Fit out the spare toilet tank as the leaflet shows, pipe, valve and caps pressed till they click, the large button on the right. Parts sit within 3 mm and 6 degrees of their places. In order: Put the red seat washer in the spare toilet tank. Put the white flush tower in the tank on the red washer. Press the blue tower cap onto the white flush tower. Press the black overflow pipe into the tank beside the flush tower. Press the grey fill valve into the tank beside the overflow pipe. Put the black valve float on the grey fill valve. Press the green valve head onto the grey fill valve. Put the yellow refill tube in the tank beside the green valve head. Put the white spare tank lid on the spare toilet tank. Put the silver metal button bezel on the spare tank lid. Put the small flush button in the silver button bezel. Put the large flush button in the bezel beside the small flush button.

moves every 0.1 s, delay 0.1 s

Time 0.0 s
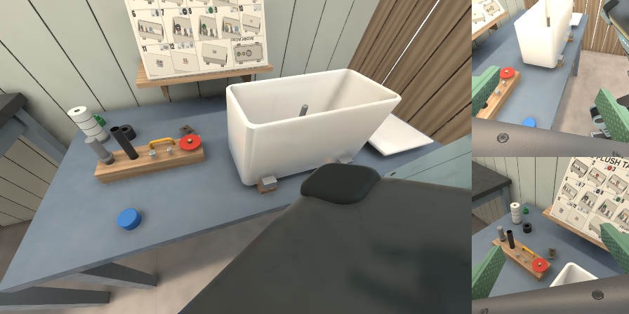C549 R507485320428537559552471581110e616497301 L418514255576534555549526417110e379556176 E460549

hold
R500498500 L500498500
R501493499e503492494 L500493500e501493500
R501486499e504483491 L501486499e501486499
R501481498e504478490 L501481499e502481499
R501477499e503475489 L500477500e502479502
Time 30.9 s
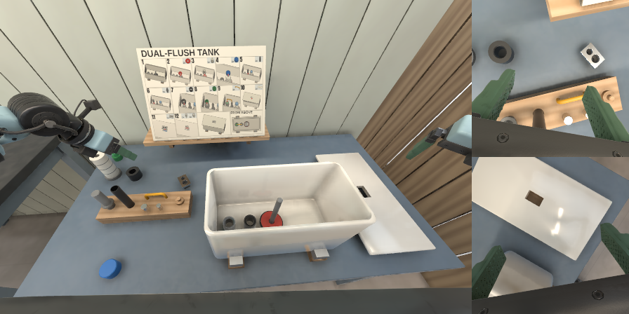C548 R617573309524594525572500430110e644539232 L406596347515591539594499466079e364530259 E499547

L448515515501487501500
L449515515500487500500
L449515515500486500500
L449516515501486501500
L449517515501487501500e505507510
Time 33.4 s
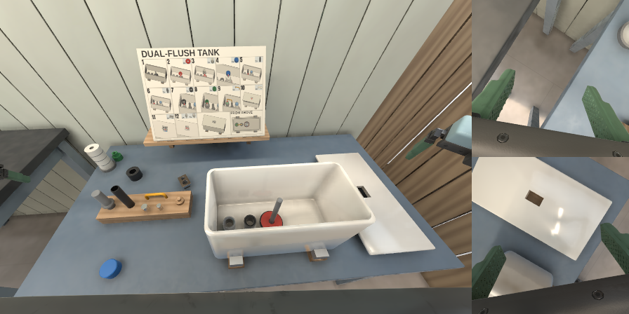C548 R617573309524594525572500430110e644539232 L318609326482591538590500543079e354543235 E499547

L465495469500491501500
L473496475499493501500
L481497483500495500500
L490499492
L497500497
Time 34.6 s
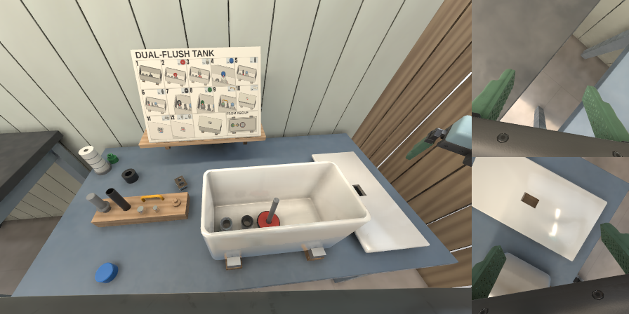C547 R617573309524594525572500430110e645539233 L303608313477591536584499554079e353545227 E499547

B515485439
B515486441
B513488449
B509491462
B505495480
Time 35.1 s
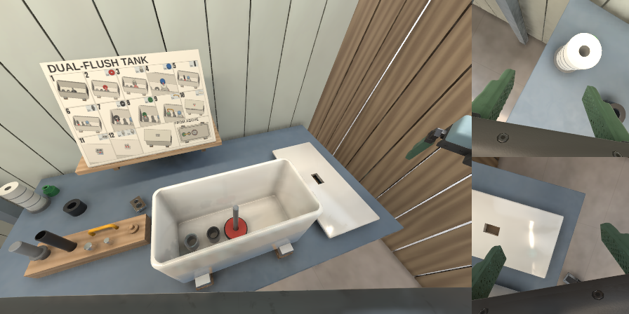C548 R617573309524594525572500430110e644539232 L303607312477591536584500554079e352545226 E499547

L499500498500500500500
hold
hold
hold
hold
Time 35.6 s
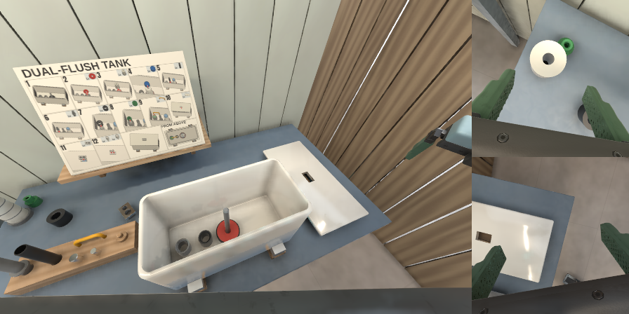C548 R617573309524594525572500430110e645539233 L303608312477591535584500554079e353545226 E499547

L498508499500498500500
L494516499500496500500
L494517501500497500500
L496514503
L498508502
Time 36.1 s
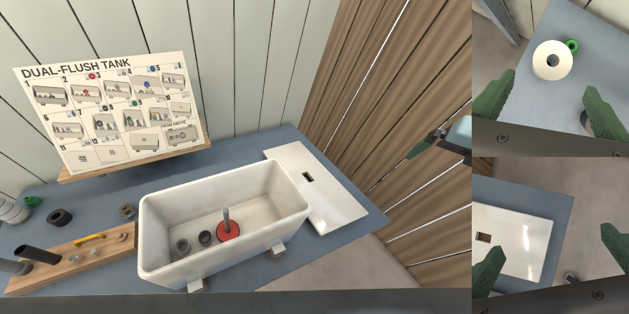C548 R617573309524594525572500430110e644539232 L301613313476591534582500558079e353545230 E499547

hold
L500500500
L500500500500499500500
hold
hold
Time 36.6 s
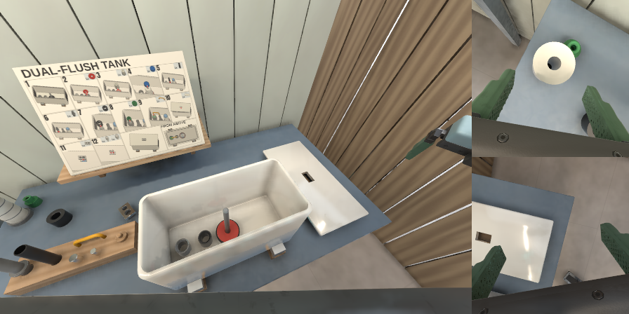C548 R617573309524594525572500430110e644539232 L301615313475591534581500558079e353545230 E499547

L496509508
L491519514
L490525515500501501500
L491527512
L494522508
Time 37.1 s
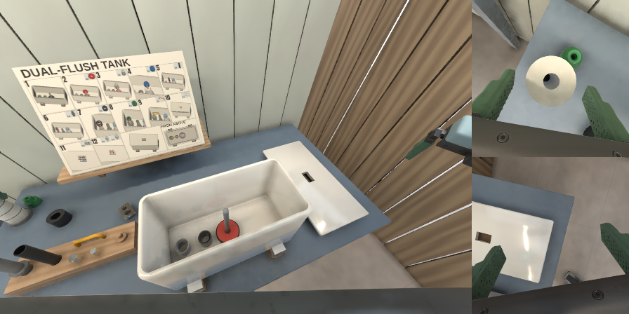C548 R617573309524594525572500430110e644539232 L298623318475591534582500558079e355546240 E499547

L496515506
L497507503
L499502501
hold
L500500500501500500460
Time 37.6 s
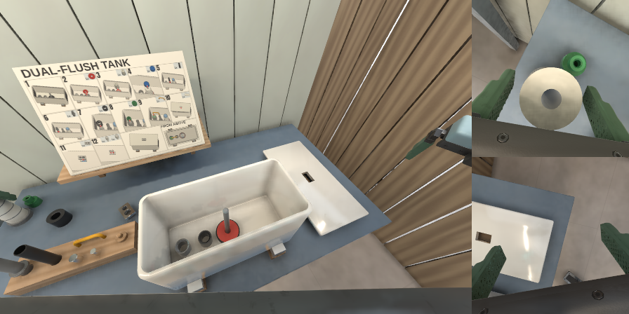C548 R617573309524594525572500430110e644539232 L296629320475591534582500558079e358551248 E499547

L500500500500500500460
L500500500500500500460
L500499500500500500460
L500500500500500500490
L500500500500500500490
L500500500500500500490
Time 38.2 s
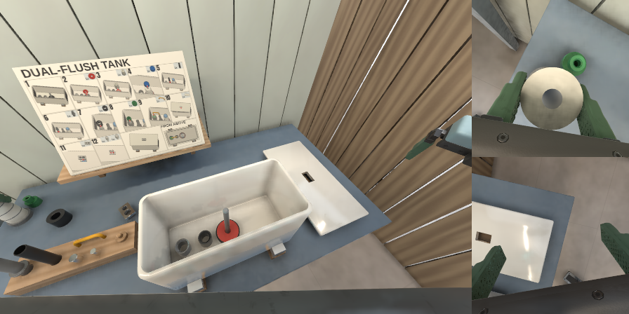C548 R617573309524594525572500430110e644539232 L296629320475590535582500558054e358551248 E499547

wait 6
L499499500
hold
hold
hold
L506488495
L514476492500502500500
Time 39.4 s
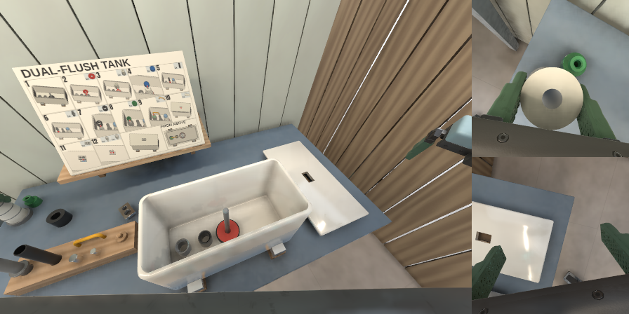C548 R617573309524594525572500430110e644539232 L296629320475591535582500558054e358551248 E499547

L528471492500507499500
L540471494500511499500
L546471497500513500500
L549472498500514500500
L549472497500514499500
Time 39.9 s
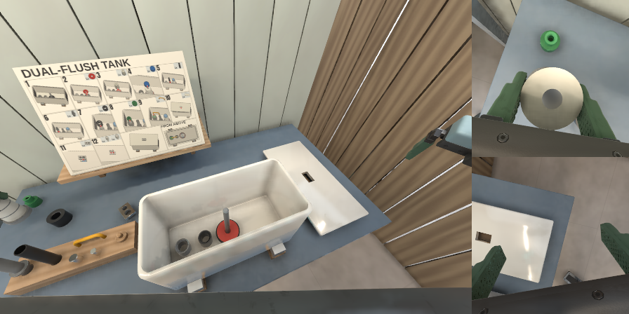C548 R617573309524594525572500430110e644539233 L312614317480590538589501545054e353545227 E499547

L549472497500514499500
L550472497500515499500
L550473497499515499500
L550473497499514500500
L550472497500514500500
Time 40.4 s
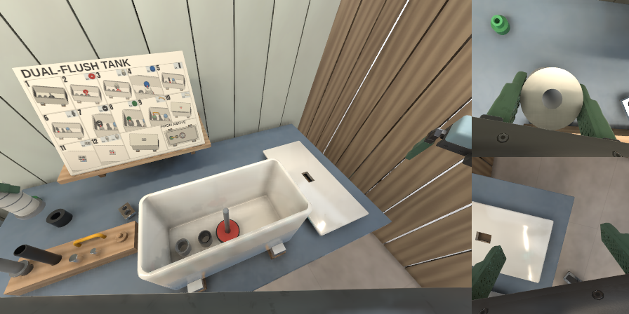C548 R617573309524594525572500430110e644539233 L342598314491590542598501518054e353546214 E499547

L550472497500515499500e501502497
L550473497499515499500e500501502
L550473497499515499500e500500505
L550472497500515499500
L550472496499515499500
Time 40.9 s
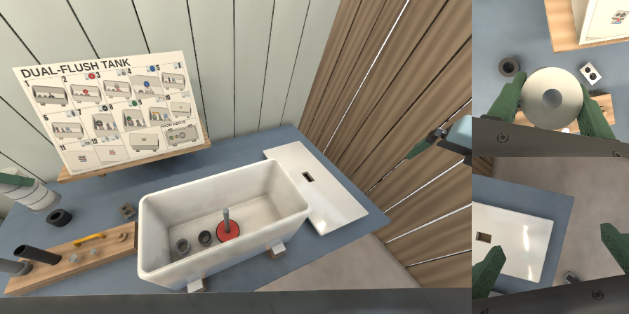C548 R617573309524594525572500430110e644539232 L366584312501590543600502494054e353547214 E499547

L550472496499515500500
L551474496499515500500
L552476496499515499500
L552477496500515499500
L553479496500515499500
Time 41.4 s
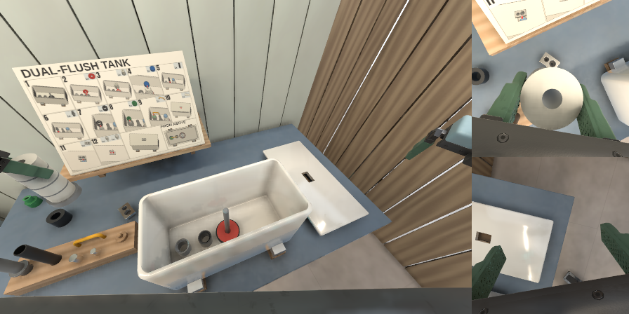C548 R617573309524594525572500430110e644539232 L393569310512591540594502467054e352542222 E499547

L554483495499516500500
L554486495500516500500e506483531
L555491495500516499500e508482531
L556494495500516499500e510481534
L555499495500516500500e514481537
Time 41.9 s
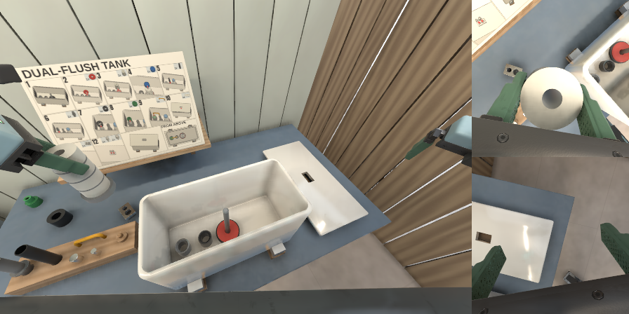C548 R617574309524594525572500430110e644539233 L423561307523591535581502441054e355534238 E499547

L556501494500516500500e516481538
L555505494499516500500e519484540
L555508494499516500500e522486541
L554511495500516499500e527489541
L554512495500516499500e530491541
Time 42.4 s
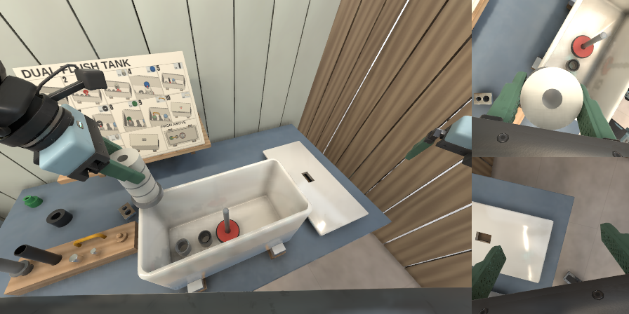C548 R617573309524594525572500430110e644539233 L453563303532591525559502419054e365524260 E499547

L553515495500516499500e535493541
L549518495500514500500
L533521496500510500500
L516522498500505499500
L505514500
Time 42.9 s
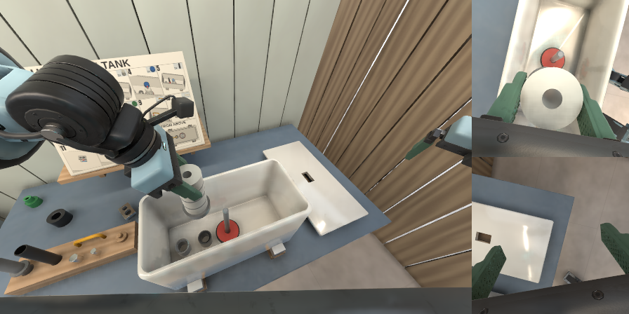C548 R617574309524594525572500430110e644539232 L479572300537592516536502407054e382522280 E499547

L501505500
hold
hold
hold
hold
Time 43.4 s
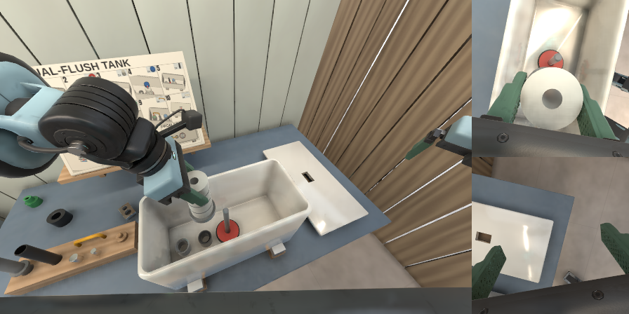C548 R617574309524594525572500430110e644539233 L481576300538591516535501406054e383524282 E499547

L512499502
L524498503
L530498503501501500500e528493518
L529500503e526494516
L519505502e519498511
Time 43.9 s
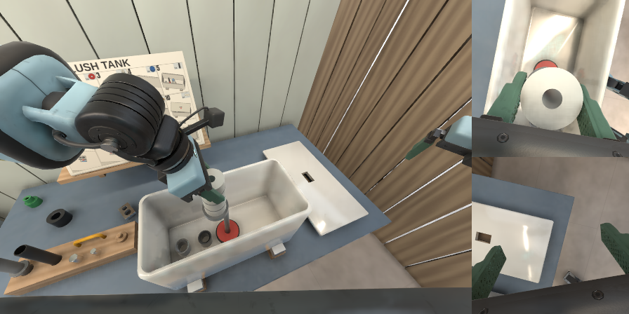C548 R617574309524594525572500430110e644539232 L492576301538591516534502406054e394522289 E499547

L509510501e508502506
L502512500500500499500
L500513500
L500519500
L500528500
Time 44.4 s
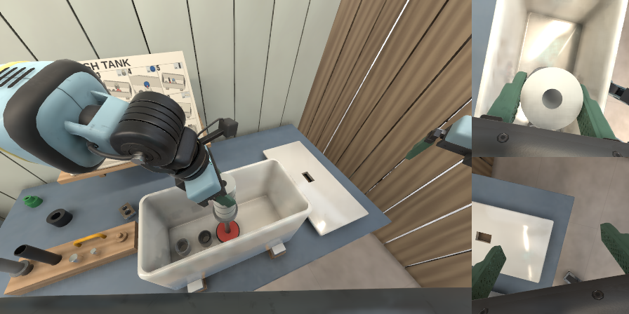C548 R617573309524594525572500430110e644539233 L495582301539591516534502406054e396524291 E499547

L500533500
L499535500e504518505
L499536499e503517504
L499536499e504520504
L500534500e505521504
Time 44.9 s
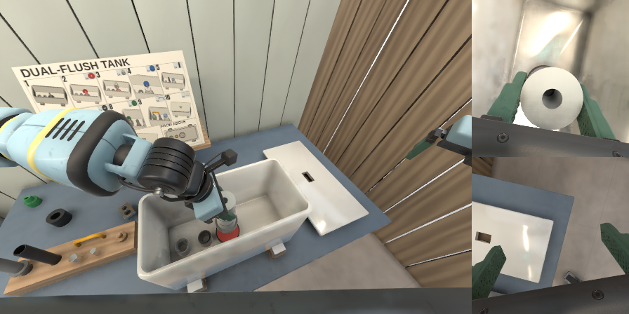C548 R617573309524594525572500430110e644539233 L495600302539591516534502406054e398534293 E499547

L499534500e503522503
L499525500e502517501
L499519499e503511501
L499514500e503507501
L500510500e500508500
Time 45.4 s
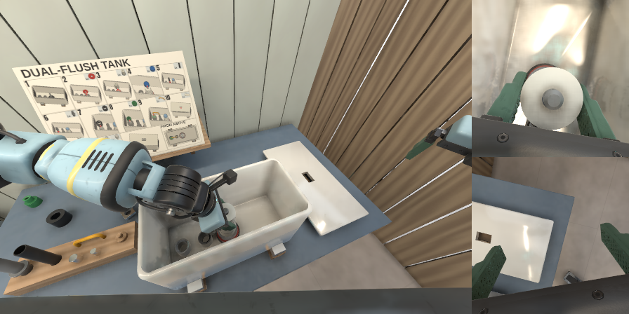C548 R617573309524594525572500430110e644539232 L495616302539591516534502406054e399545295 E499547

Le501504500
L499501500
hold
hold
L500502500500500500513
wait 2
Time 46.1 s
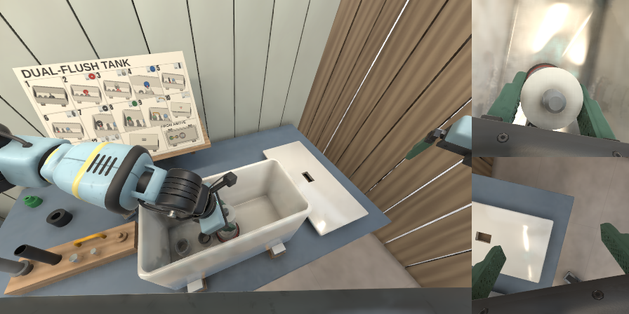C548 R617573309524594525572500430110e644539233 L495617302539591516534502406054e399546295 E499547

hold
hold
hold
L500497499
L500486500
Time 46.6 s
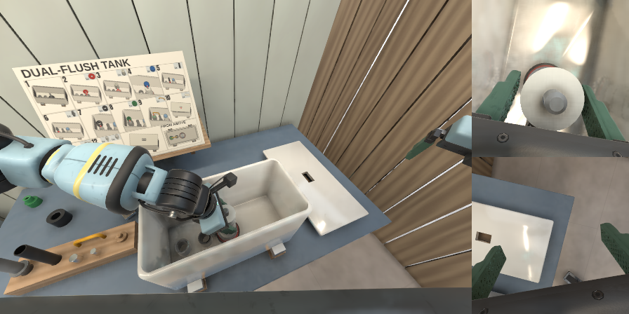C548 R617573309524594525572500430110e644539233 L495617302539591516534502406067e399546295 E499547

L499473500
L498460499500499501500e495472497
L494454497500498501500e492467494
L483455491499496501500e483470487
L472462486498493501507e473476480
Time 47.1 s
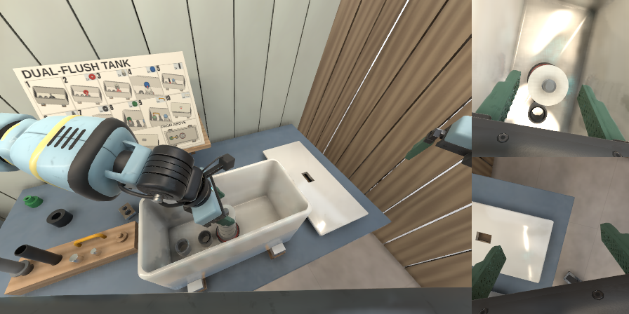C548 R617574309524594525572500430110e644538232 L493599300538591517536502407067e397535293 E499547

L463466487498490501500e467479473
L458471490498489501500
L454478497498488502500
L451485504497487502500
L450493511497487502500e464504460
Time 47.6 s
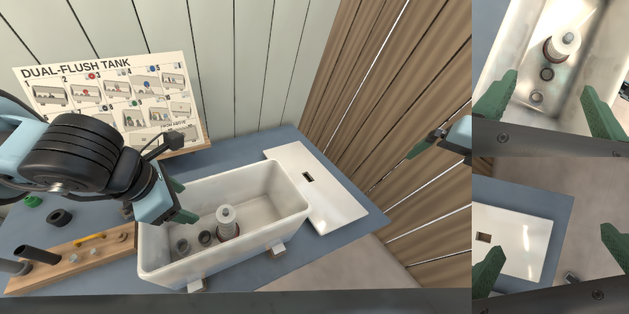C548 R617573309524594525572500430110e644539232 L468582296532592521556500417074e374526273 E499547

L449500515498488502500e470507461
L448505513498489502500
L448509509498489502500
L448512503498490502500
L449515497499492501500
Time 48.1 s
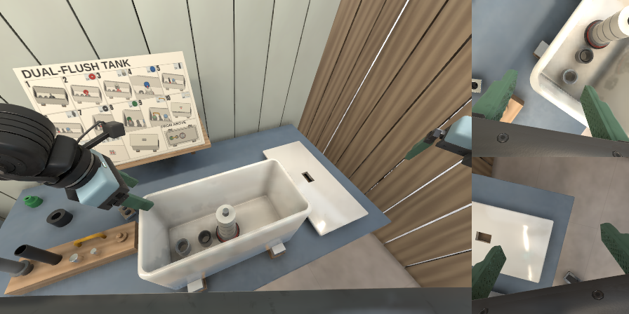C548 R617574309524594525572500430110e644539233 L442584302525594523571499429074e361532256 E499547

L451517492499493501500
L453518488499493501500
L454520485498492501500
L456521481498492502500
L458521478499492502500e500516448
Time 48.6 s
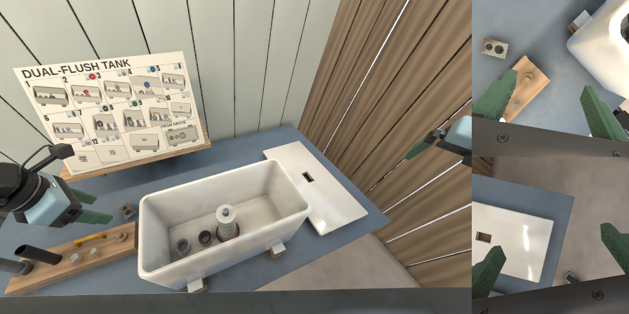C548 R617574309524594525572500430110e644539232 L413596295520595524581498442074e352544223 E499547

L459522475499492501500e504519447
L462522472499492501500
L465522469499492502500
L469523465498492502500
L473524462498491501500
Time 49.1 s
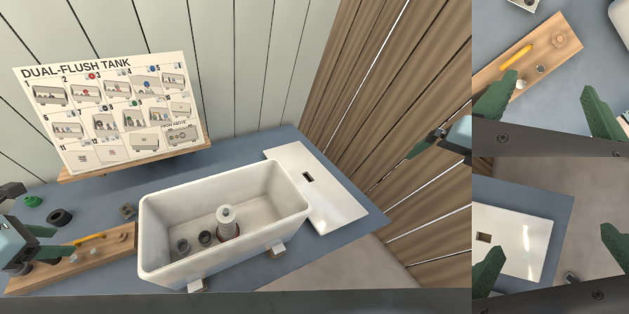C548 R617573309524594525572500430110e644539232 L394606281515596525588499453074e355551199 E499547

L477523459498491501500e522505449
L481522457498491501500e526505451
L485523455498492501500e529500452
L489522454499492501500e533496455
L492522453499492501500e530480462
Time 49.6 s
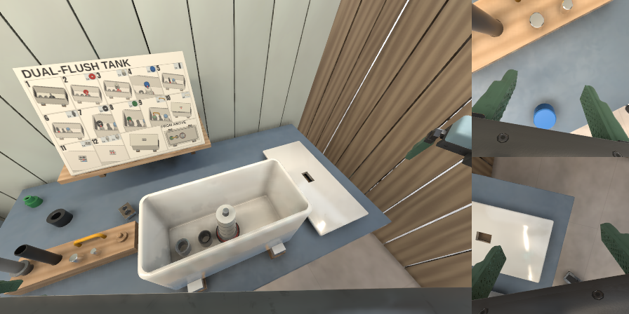C548 R617574309524594525572500430110e644539233 L383620258509597524595499468074e368553172 E499547

L494521453498492501500e523462472
L495522453498492501500e517455483
L496522458499493501500e512461492
L497523473499495501500e500477502
L499522490e490495510
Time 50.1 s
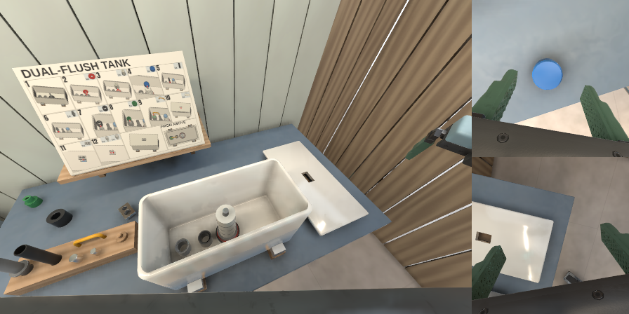C548 R617573309524594525572500430110e644539233 L380633233504597523598500483074e379534159 E499547

L500513498e492501507
L500504500e496499503
hold
hold
L499511502e493506506
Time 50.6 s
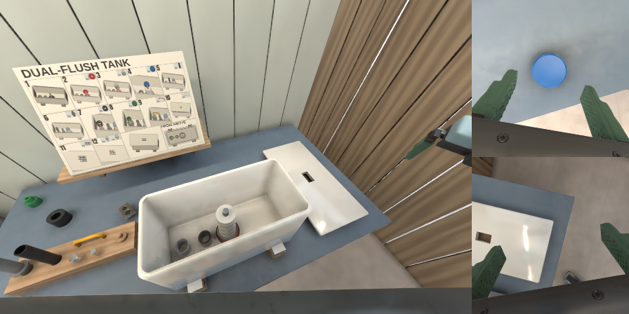C548 R617573309524594525572500430110e644539233 L380637233504597522599500483074e377534161 E499547

L499523504e485511514
L499527505e485517514
L500525505500499500500e490521510
L501520504e494519506
L501514502e496513505
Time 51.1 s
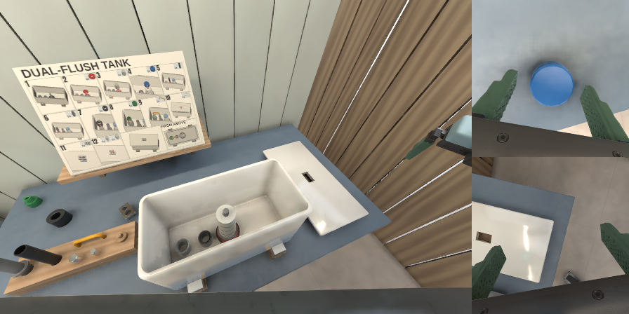C548 R617573309524594525572500430110e644539232 L380649235504597522599500484074e371541167 E499547

L500507501e498506503
Le500502500
hold
L501499500500500500460
L500500500500500501460
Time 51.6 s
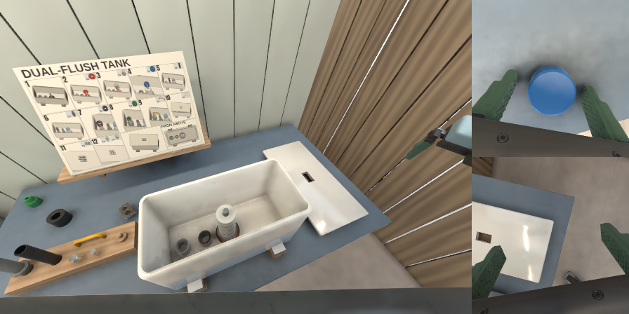C548 R617573309524594525572500430110e644539233 L380651236504597522599500484074e370544168 E499547

L500500500500500500460
hold
hold
L500500500500500500460
L500500500500500500460
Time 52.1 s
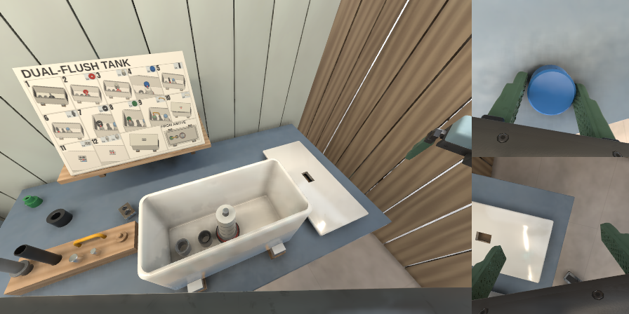C548 R617573309524594525572500430110e644539232 L380651236504597522599500484048e370544168 E499547

L500500500500500500490
L500500500500500500490
L500500500500500500490
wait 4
L500487500
L500474502500502500500
L502467515500505500500
L503465529500508500500
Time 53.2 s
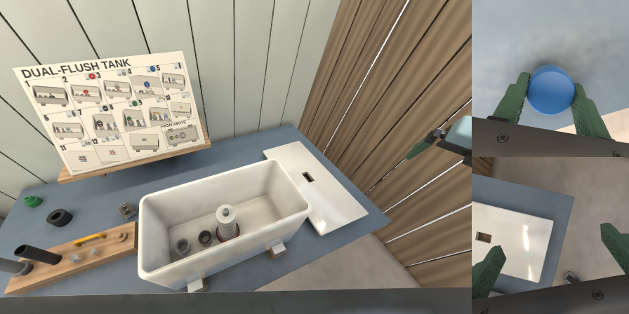C548 R617573309524594525572500430110e644539233 L380642238504597522598500480047e370537168 E499547

L504465537500510500500
L505466540500510500500e486497520
L505466540500510500500e487504521
L505466540500510500500
L505467539500510500500
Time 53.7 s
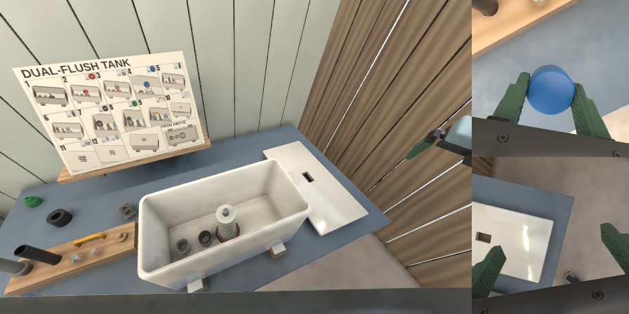C548 R617573309524594525572500430110e644539233 L383624257508597521593500464047e364535177 E499547

L506467540500510500500
L508467540500510500500e485510531
L510467539500510500500
L514468538500510500500
L519469537500509500500
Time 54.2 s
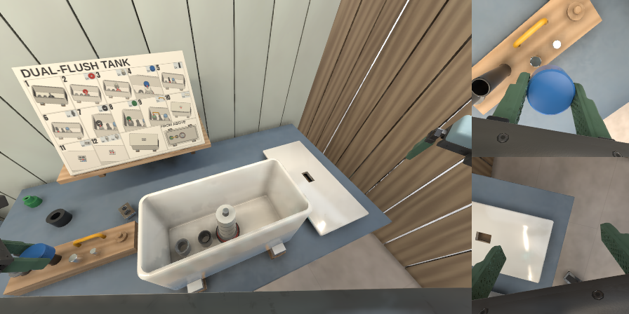C548 R617573309524594525572500430110e644539233 L389604280512598519584500445047e355539199 E499547

L524470535500508500500
L529472532500508500500
L535475528501508500500
L540478525501507500500
L543481523500506500500
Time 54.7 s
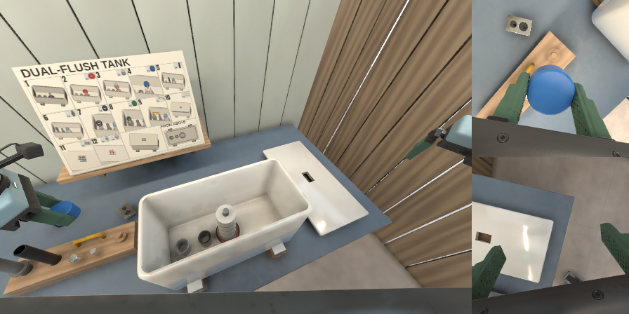C548 R617573309524594525572500430110e644539232 L404590295514597517575501434047e352542220 E499547

L544483522500506500500
L546486519500506500500e512497554
L548490515500507500500
L550497508500508500500
L551505501500509499500
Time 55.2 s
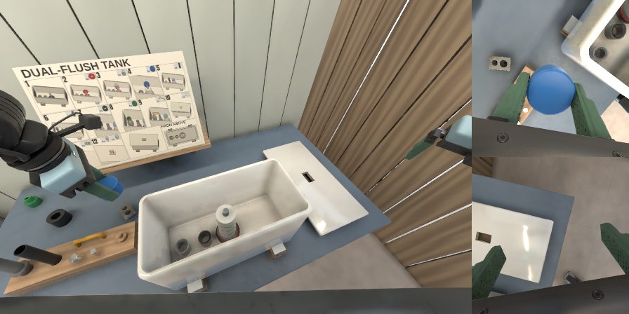C548 R617573309524594525572500430110e644539233 L429582305516598515567501425047e358542250 E499547

L551508497500510499500
L551509494500510499500e527501541
L552509494500510500500
L552509494500510500500
L551509494500510499500
